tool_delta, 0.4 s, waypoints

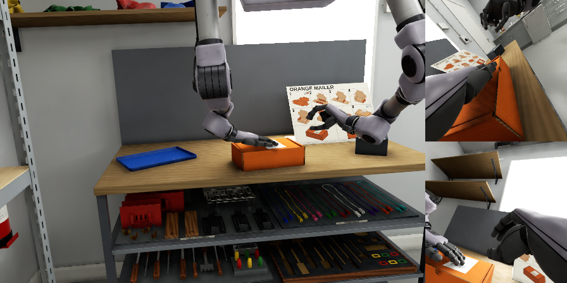R 352 240 1233, -68 45 58, -9 -84 54, 25, tips 15 27 125, 22 67 125, 5 67 125, -11 40 66, -27 37 59. L 148 379 1261, 28 95 13, -87 31 -38, 28, tips 56 -104 74, 30 -143 97, 5 -150 105, -20 -145 98, -44 -122 85. Base. Camera 1214, -1 23 97, 100 4 0

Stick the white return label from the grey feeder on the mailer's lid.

R498501498499500500499t501501499m500500500r500500500l500500500 L501506512500500500502i500499499m500497497r500499499l500501501 B500500500
